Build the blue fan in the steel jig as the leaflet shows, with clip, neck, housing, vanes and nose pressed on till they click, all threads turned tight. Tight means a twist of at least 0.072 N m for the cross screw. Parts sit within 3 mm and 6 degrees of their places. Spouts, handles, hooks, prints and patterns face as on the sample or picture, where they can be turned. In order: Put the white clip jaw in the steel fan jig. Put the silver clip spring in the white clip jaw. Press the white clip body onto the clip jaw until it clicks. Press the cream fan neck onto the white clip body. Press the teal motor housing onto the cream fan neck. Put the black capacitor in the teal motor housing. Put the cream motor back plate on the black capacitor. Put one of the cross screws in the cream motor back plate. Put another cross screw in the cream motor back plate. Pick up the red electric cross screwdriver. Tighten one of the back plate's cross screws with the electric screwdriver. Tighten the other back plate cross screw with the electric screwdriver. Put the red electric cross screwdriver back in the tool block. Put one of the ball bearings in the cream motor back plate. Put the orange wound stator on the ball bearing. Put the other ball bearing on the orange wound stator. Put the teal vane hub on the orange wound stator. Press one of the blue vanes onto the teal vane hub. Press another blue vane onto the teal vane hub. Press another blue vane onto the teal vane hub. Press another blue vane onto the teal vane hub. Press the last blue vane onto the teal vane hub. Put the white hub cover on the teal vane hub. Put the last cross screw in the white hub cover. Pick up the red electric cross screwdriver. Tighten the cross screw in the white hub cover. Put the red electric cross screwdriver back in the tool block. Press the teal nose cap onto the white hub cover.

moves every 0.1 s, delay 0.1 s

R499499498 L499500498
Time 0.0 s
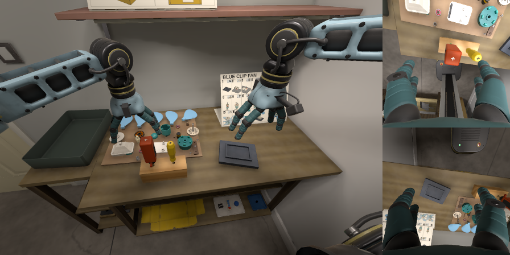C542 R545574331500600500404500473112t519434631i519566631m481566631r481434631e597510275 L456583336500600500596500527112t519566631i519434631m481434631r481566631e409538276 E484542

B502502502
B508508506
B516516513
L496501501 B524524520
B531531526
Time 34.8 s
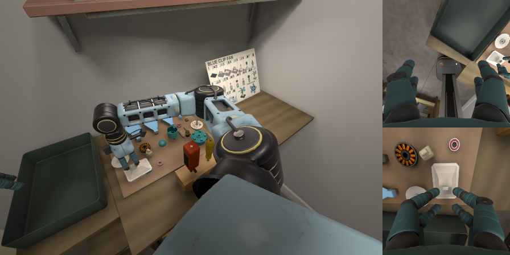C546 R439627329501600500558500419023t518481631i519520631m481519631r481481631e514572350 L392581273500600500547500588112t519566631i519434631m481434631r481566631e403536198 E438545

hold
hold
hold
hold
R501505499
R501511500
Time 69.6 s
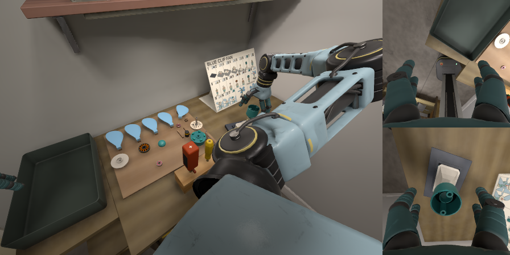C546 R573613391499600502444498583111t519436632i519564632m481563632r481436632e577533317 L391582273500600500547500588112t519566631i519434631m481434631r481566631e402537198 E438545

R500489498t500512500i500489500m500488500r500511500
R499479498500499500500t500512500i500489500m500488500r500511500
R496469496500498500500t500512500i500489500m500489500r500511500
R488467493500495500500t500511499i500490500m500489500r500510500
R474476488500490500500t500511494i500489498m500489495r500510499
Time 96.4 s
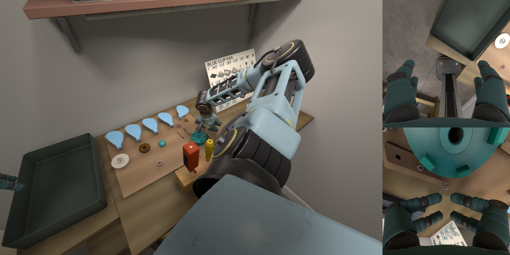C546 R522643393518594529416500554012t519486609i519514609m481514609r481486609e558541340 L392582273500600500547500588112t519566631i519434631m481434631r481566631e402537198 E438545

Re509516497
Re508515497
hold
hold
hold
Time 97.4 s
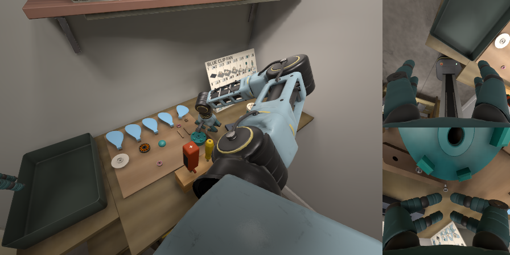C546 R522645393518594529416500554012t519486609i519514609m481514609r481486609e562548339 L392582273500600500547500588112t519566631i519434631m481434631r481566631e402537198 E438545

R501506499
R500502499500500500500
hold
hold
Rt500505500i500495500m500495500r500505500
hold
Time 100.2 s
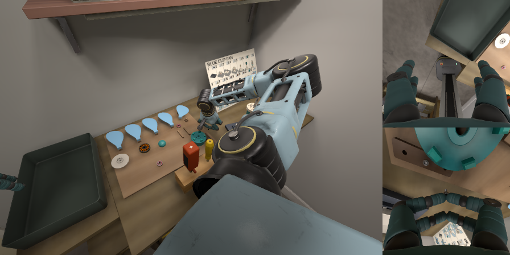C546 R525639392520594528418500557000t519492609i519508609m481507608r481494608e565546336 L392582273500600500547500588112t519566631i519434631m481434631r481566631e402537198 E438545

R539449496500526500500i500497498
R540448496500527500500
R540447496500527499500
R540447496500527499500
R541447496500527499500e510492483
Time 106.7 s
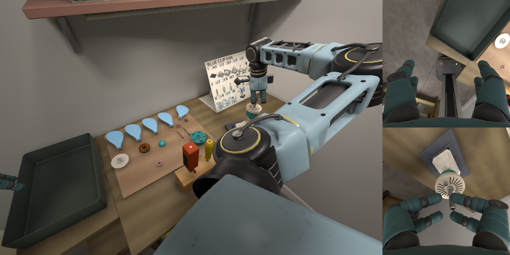C546 R572599387527596497525496597012t519486609i519514609m481514609r481486609e578534316 L391582273500600500547500588112t519566631i519434631m481434631r481566631e402537198 E438545

R471503482499514499500
R463523478498517499500
R458538474498520499500
R455546472498523499500
R455549472498524499500
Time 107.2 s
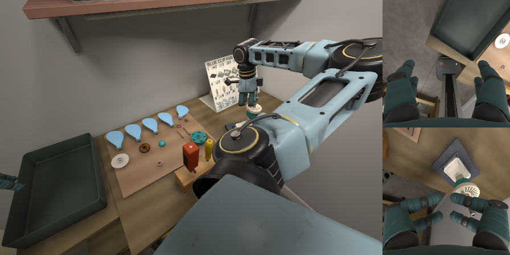C546 R559601380527596489546497589012t519486609i519514609m481514609r481486609e577533318 L391582273500600500547500588112t519566631i519434631m481434631r481566631e402537198 E438545

R455550471498524500500
R454550471498524500500
R454550471498524500500
R455550472498524500500
R459547475498522501500
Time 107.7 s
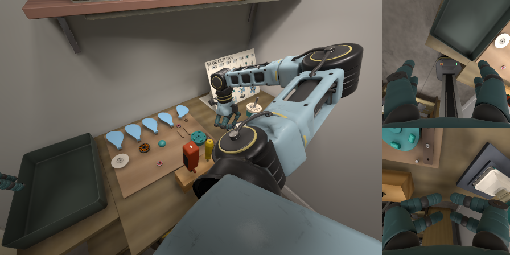C546 R539624368523595477574498567012t519486609i519514609m481514609r481486609e571539328 L392582273500600500547500588112t519566631i519434631m481434631r481566631e402537198 E438545

R465543478498519501500
R476534483499513501500
R484525489
R492514494
hold
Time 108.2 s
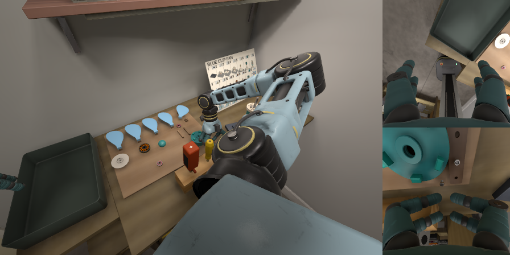C546 R524642359516594470588500547012t519486609i519514609m481514609r481486609e564546337 L392582273500600500547500588112t519566631i519434631m481434631r481566631e402537198 E438545

hold
hold
R501504498500501500500
R500509497
R500512497
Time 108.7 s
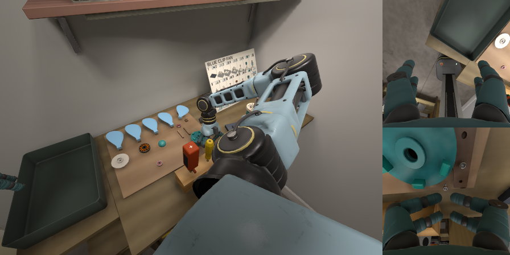C546 R524644359516594470589500546012t519486609i519514609m481514609r481486609e564546337 L392582273500600500547500588112t519566631i519434631m481434631r481566631e402537198 E438545

R500510498
hold
R500502499
R500500499
hold
hold
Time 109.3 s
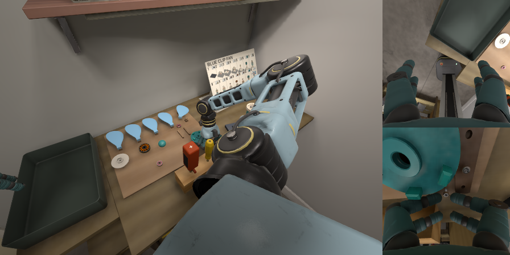C546 R524647359516594470589500546012t519486609i519514609m481514609r481486609e562548338 L392582273500600500547500588112t519566631i519434631m481434631r481566631e402537198 E438545

Rt500505500i500495500m500495500r500505500
hold
Rt500505500i500495500
Rt500505500i500495500m500495500r500505500
Rt500501500i500499500m500495501r500505501
Rt500499500
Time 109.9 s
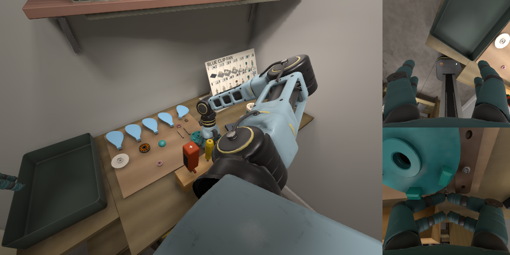C546 R524647359516594470589500546000t519492609i519509610m481507609r481493609e563548338 L392582273500600500547500588112t519566631i519434631m481434631r481566631e402537198 E438545

Rt500501499i500498498m500500499r500500499
Rt500502499i500496498m500499497r500502497
Ri500497498
Rt500502499i500497499m500498498
hold
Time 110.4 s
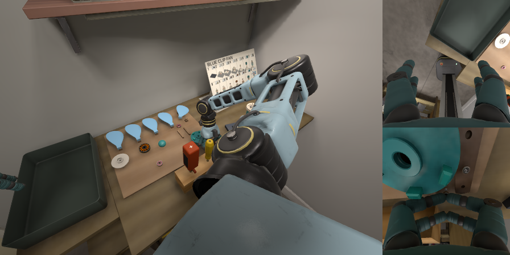C546 R524647359516594470589500546000t519492609i519508608m481507608r481494608e563548339 L392582273500600500547500588112t519566631i519434631m481434631r481566631e402537198 E438545

hold
hold
R500499499
R500498499
R500496499
R502491500r500501499
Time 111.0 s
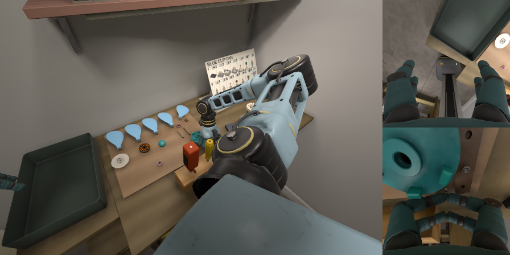C546 R523647359516594470589500546000t519492609i519508609m481507608r481494608e563548338 L392582273500600500547500588112t519566631i519434631m481434631r481566631e402537198 E438545

R505484501e507496494
R513474506500504500500e514494488
R521465511500510500500e518490483
R530457516500517500500e520486479
R536452519500522500500e518483478
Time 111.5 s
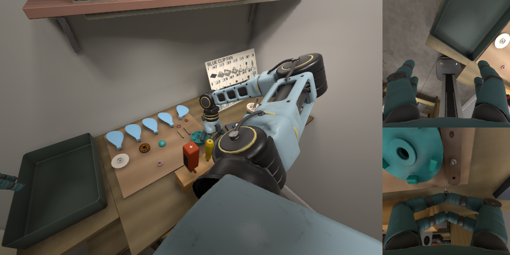C546 R527639361514594469591500542000t519492609i519508609m481507608r481494608e567545334 L392582273500600500547500588112t519566631i519434631m481434631r481566631e402537198 E438545

R539449521500525500500
R540449522500526500500
R540449522500526500500
R540449522500526500500i500497497
R540448521499527499500r500502499
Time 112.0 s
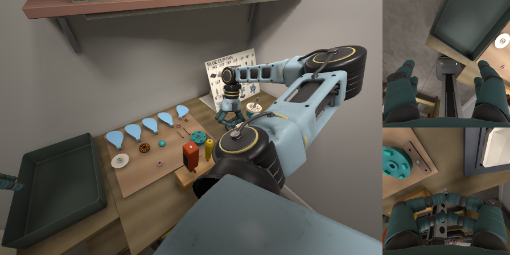C546 R543618370502594467600500507000t519492609i519508609m481507608r481494608e574538325 L392582273500600500547500588112t519566631i519434631m481434631r481566631e402537198 E438545

R540448521499527499500i500496497
R540448521500527499500
R540450522500526500500
R539454521500524500500
R537463520500522500500
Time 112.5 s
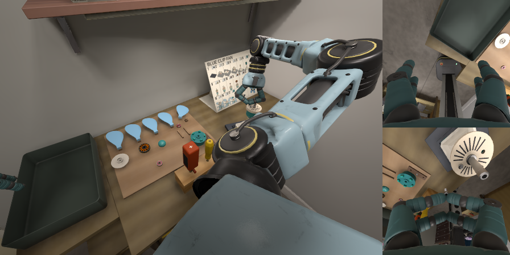C546 R559596380489594468595500468000t519492609i519508609m481507608r481494608e575534322 L391582273500600500547500588112t519566631i519434631m481434631r481566631e402537198 E438545

R532483517500519499500
R525504513500517499500
R516527508500517499500
R510541504500518499500
R504541501500514499500
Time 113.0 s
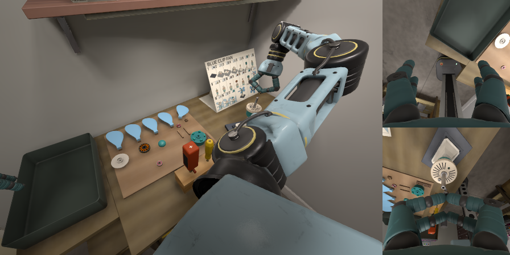C546 R572591387480594472581500442000t519492609i519508609m481507608r481494608e572537326 L391582273500600500547500588112t519566631i519434631m481434631r481566631e402537198 E438545

R502533499501509499500
R501519498
R500508498
Rt500502499i500497498r500501499
R500499499500500500500
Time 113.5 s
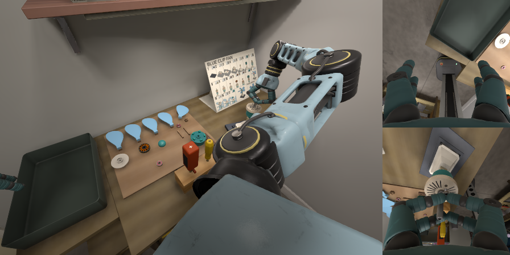C546 R573604388477594475573500431000t519492609i519508609m481507608r481494608e573541326 L391582273500600500547500588112t519566631i519434631m481434631r481566631e402537198 E438545

hold
hold
hold
R500501498500500496500
R500504498500500492500
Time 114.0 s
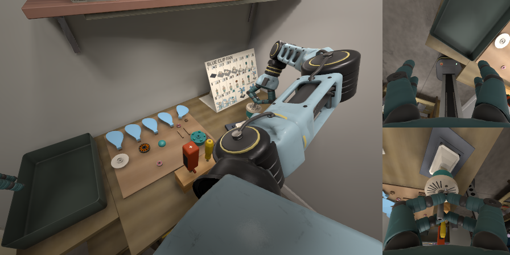C546 R573604388477594475573500431000t519492609i519508609m481507608r481494608e573541326 L391582273500600500547500588112t519566631i519434631m481434631r481566631e402537198 E438545

R500505498500500490500
R500504499
R500503499
R500503499
R500503498
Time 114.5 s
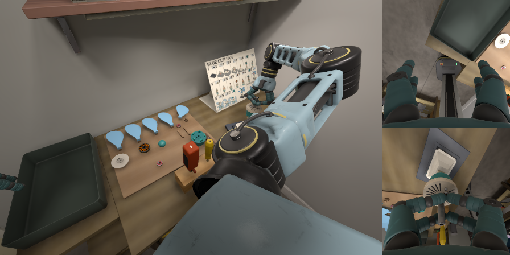C546 R573606388486596475572492431000t519492609i519508609m481507608r481494608e573539326 L391582273500600500547500588112t519566631i519434631m481434631r481566631e402537198 E438545

R500502498
R501502498
R501502499
R500502499
hold
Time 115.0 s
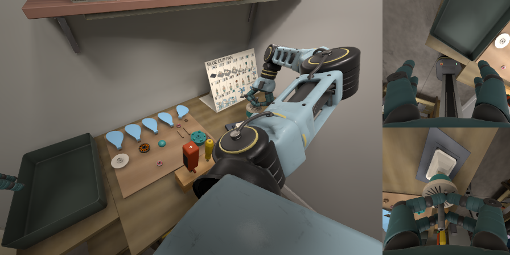C546 R573607388486596475572493431000t519492609i519508609m481507608r481494608e573540327 L391582273500600500547500588112t519566631i519434631m481434631r481566631e402537198 E438545

hold
Rt500501500m500499500
Ri500499499r500501500
Rt500499500i500501500m500501500r500499500
Rt500497500i500503500m500503500r500497500
Rt500494500i500505500m500505500r500495500
Ri500505500m500505500r500494500
Rt500496500m500504500
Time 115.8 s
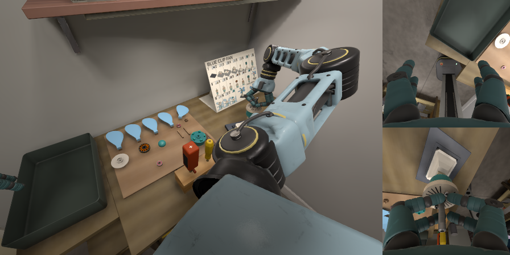C546 R573608388486596475572493431004t519490609i519510609m481509608r481491608e573540327 L391582273500600500547500588112t519566631i519434631m481434631r481566631e402537198 E438545

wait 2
Rm500501501
Rr500499501
R501497498
R501496498
R500491498
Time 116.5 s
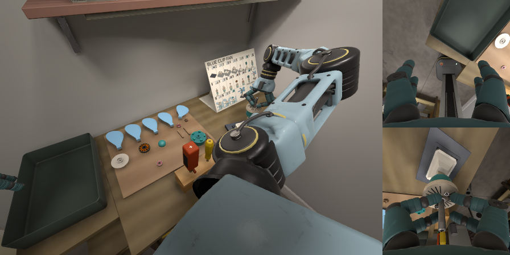C546 R573607388486596475572493431012t519486609i519514609m481514609r481486609e573540327 L391582273500600500547500588112t519566631i519434631m481434631r481566631e402537198 E438545

R500486498
R500480499
R500477499
R500482498
hold
